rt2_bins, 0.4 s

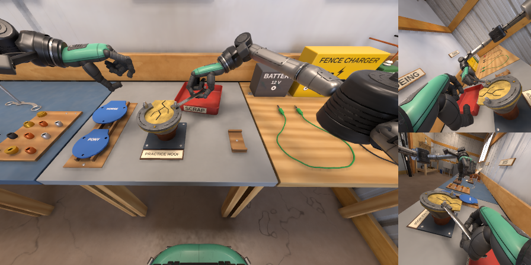R 601 10 102, -35 28 -89, 17 96 23, 0, tips 16 40 107, 19 49 108, 7 45 63, -10 43 56, -22 41 51. L 553 207 187, 17 -50 -85, -26 81 -53, 16, tips 17 -25 107, 17 -69 108, 6 -43 74, -10 -40 66, -21 -39 60. Base. Head 0 34. Camera 183 0 371, 68 0 -73, 0 -100 0

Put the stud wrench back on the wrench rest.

0 125 128 130 156 129 116 255 129 134 124 130 120 122 128 128 129 128 127 129 128 128 128 128 128 128 128 128 128 213 128 128 128 128 128 128 128 128 128 128 128 128 128 128 128 128 128 128 128 128
